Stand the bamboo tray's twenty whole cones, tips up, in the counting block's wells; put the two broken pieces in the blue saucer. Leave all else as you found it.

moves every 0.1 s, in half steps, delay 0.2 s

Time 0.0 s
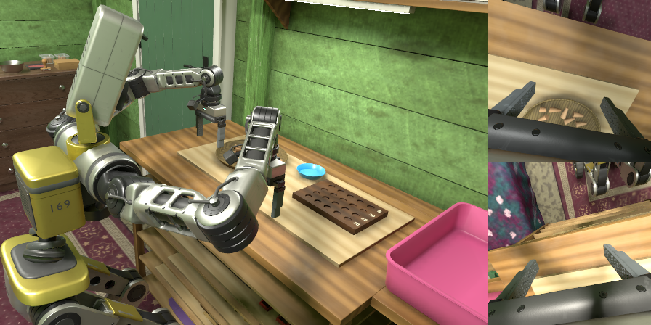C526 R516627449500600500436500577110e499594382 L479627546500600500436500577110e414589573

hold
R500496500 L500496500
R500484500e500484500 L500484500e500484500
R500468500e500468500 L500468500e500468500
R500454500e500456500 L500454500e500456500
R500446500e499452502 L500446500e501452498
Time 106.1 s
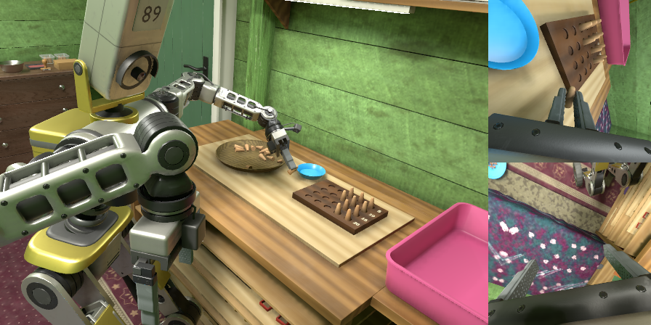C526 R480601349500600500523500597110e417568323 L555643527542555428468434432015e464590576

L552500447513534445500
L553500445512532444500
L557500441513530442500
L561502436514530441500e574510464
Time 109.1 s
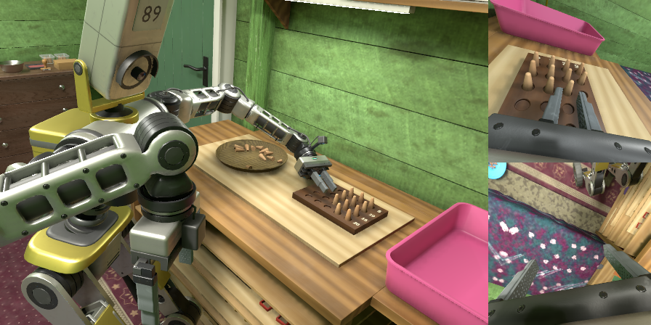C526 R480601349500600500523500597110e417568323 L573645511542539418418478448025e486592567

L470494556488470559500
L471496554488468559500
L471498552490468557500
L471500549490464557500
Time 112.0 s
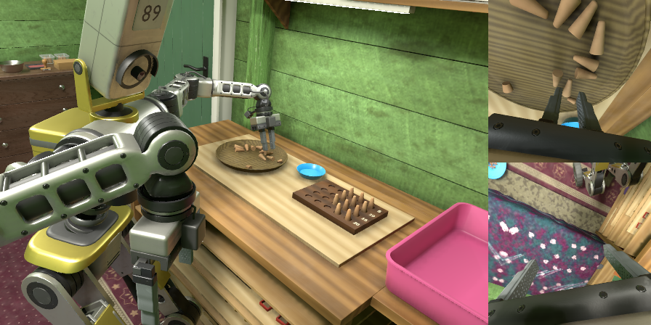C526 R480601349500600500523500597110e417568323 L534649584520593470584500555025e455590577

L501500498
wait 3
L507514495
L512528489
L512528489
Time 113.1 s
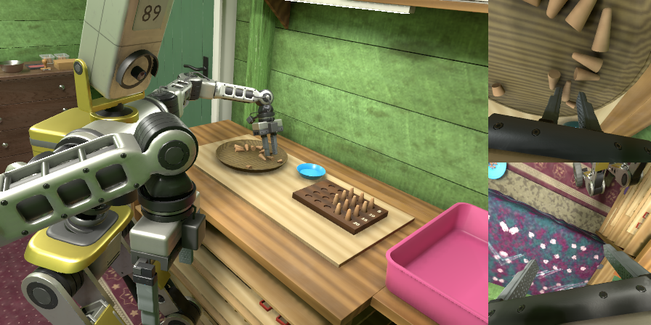C526 R480601349500600500523500597110e417568323 L536655581520593470584500555025e457590577

L498508499
L497506497
hold
hold
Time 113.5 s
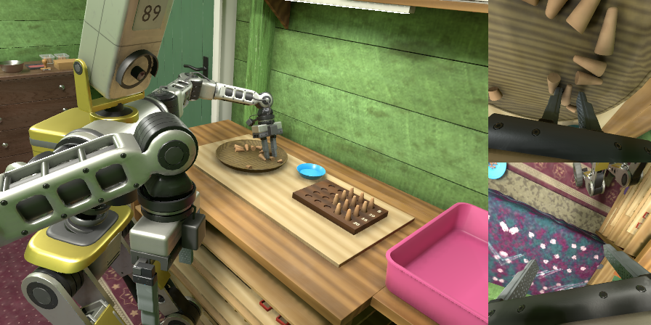C526 R480601349500600500523500597110e417568323 L536656581520593470584500555025e457590577

hold
L500500500500500500486
hold
hold
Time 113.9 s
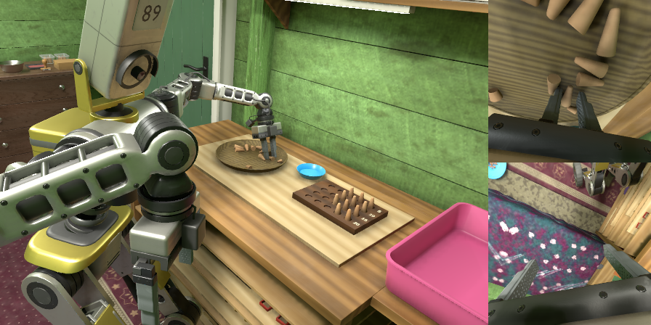C526 R480601349500600500523500597110e417568323 L535656581520593470584500555016e457590577

hold
L500500500500500500495
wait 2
L500482500500500500506e497508500
L501466496501504498500
L508452478501522490500
L518450458499542480500
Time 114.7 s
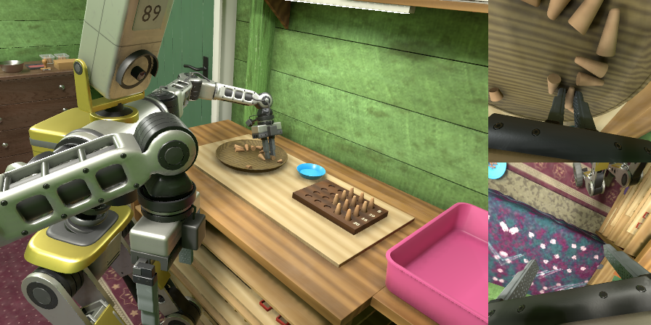C526 R480601349500600500523500597110e417569323 L535653580520593470584499554015e456591577

L527460439498558472500
L533476425499568465500
L534486421501572459500
L532492424501570456500
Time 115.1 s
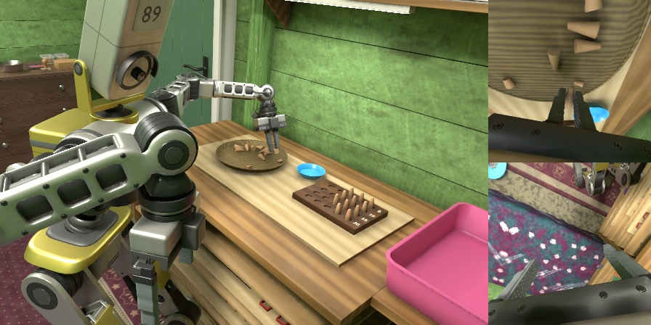C526 R480601349500600500523500597110e417568323 L541645569524589461597482518015e457591577

L531496428501568453500
L531498431502568452500
L529498433505566449500
L529498433508562446500
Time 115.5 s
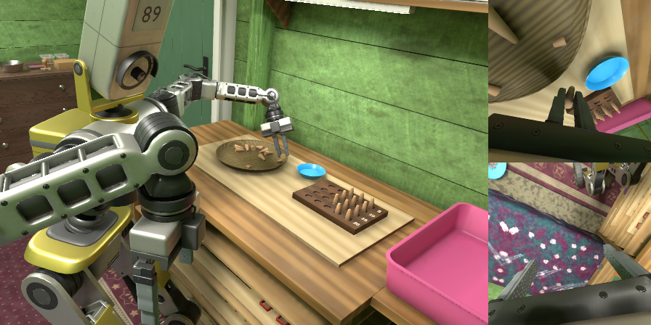C526 R480601349500600500523500597110e417568323 L546644555529581450586454476015e460591576

L527500436507560443500
L527498436507558443500
L525500437507554443500
L526500440509550444500
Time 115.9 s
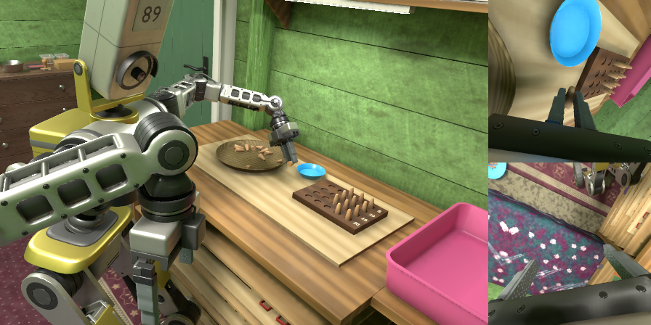C526 R480601349500600500523500597110e417568323 L552643541534571439542430442015e464590576

L526500443510546443500
L523498443510544443500
L522498445509542444500
L523500446510538445500
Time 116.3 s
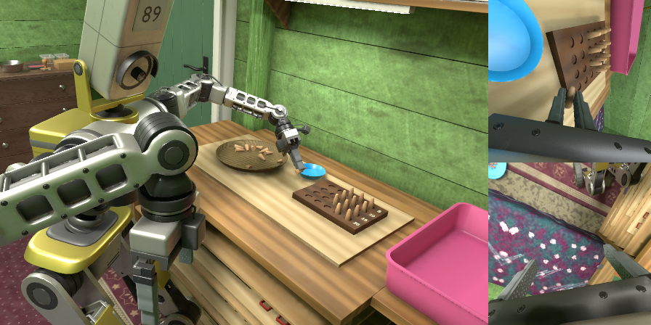C526 R480601349500600500523500597110e417568323 L558643528538561430489428431015e469590574

L523500446510534445500e533494489
L525500444510532445500e535494488
L525500444510530445500e536498486
L525502444510528445500e539502486
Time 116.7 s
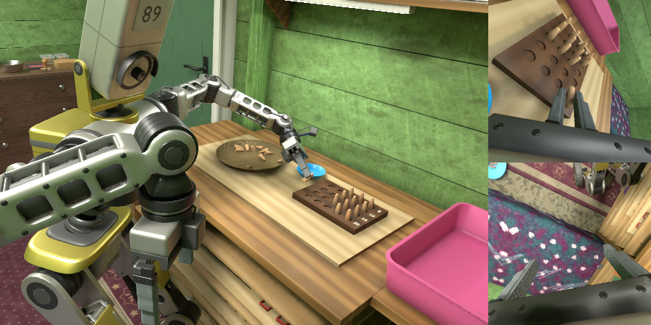C526 R480601349500600500523500597110e417568323 L563643516540550423444447436015e476589572

L526500440510526445500e541504480
L527502439510524445500
L526508440508520454500
L523512446507514464500
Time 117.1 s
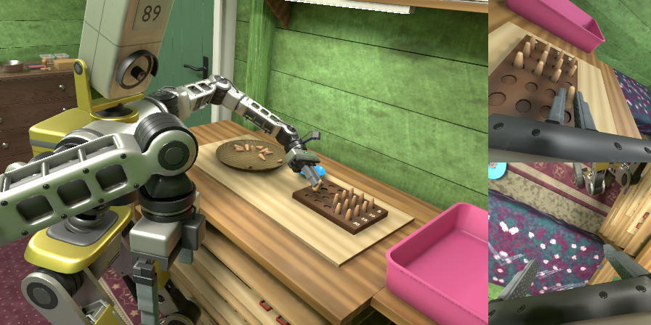C526 R480601349500600500523500597110e417568323 L569643501542539418415484449015e485590568

L518514458504508480500
L512516474
L508510488
hold
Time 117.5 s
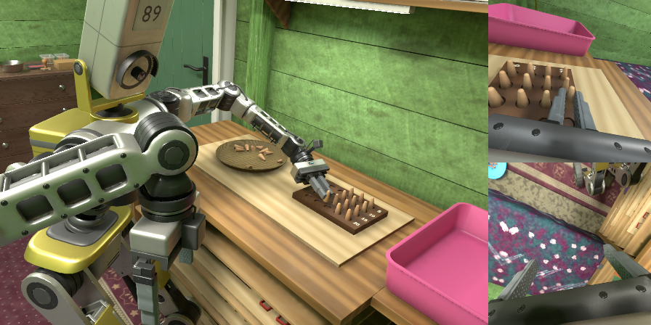C526 R480601349500600500523500597110e417568323 L573646492542534416411499455015e491593563

hold
hold
hold
L500506497500500500490
L501512496
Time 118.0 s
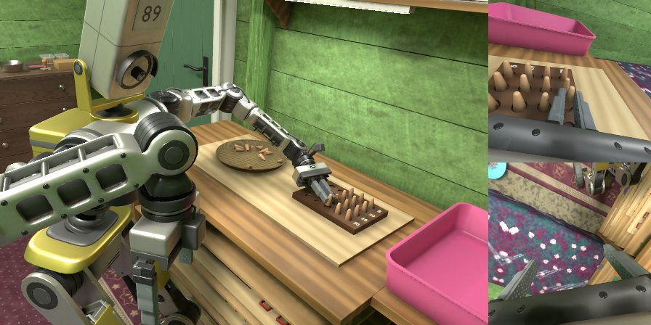C526 R480601349500600500523500597110e417568323 L573647492542534416411499455015e492594563

L501514496
L501514498
L500510500501500498500
L500506500501500498510
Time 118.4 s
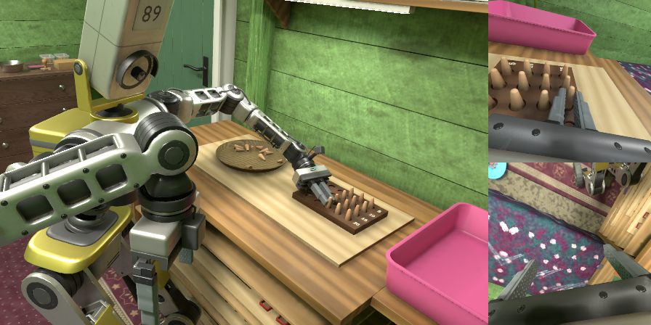C526 R480601349500600500523500597110e417568323 L574650491542534416411499455014e493595562

L500502500500500500500
L500500500
hold
hold
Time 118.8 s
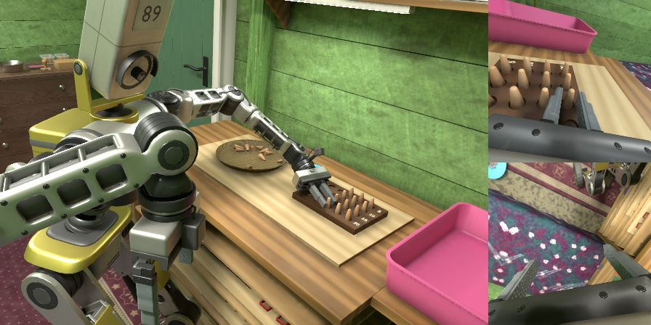C526 R480601349500600500523500597110e417568323 L574650491542534416411500455024e493595562

hold
L492492515
L482484532502500501500
L471476554509500505500
L465474568516500509500
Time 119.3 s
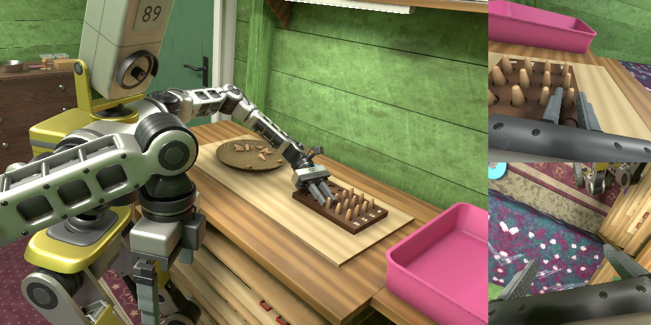C526 R480601349500600500523500597110e417568323 L572649494542535416411500455024e490594564

L461478572524500513500
L462486568531502516500
L464492569535502520500
L462496573540500521500
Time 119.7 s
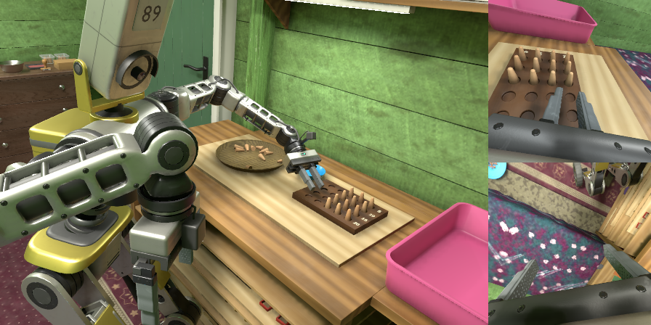C526 R480601349500600500523500597110e417568323 L563644511537554425411500455024e479589571

L455500585549500526500
L449500598559500530500
L442502612568500535500
L437502621573498538500
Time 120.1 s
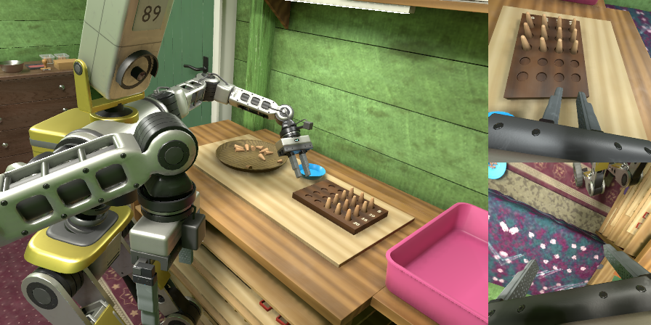C526 R480601349500600500523500597110e417568323 L555643527526580446411499455024e471589574

L436502625575498539500
L436502625572500539500
L436502622568500538500
L437504618563500534500
